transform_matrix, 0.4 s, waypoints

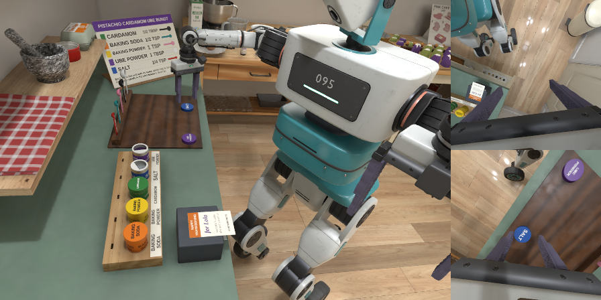R 108 -607 69, 1 1 -100, 100 -6 1, 67. L 348 301 331, 0 0 -100, 0 100 0, 128. Base. Camera 757 314 684, -56 -56 -62, -76 64 11
right matrix: 0.062 0.998 0.006 0.108 0.998 -0.062 0.010 -0.607 0.010 0.005 -1.000 0.069; gripper: 0.067
left matrix: -1.000 -0.001 0.000 0.348 -0.001 1.000 -0.001 0.301 0.000 -0.001 -1.000 0.331; gripper: 0.128
base: 0.000 0.000 0.000

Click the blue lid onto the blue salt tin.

right matrix: 0.070 0.998 0.004 0.101 0.998 -0.070 0.002 -0.614 0.003 0.004 -1.000 0.054
left matrix: -1.000 -0.001 0.000 0.348 -0.001 1.000 0.000 0.301 0.000 0.000 -1.000 0.331
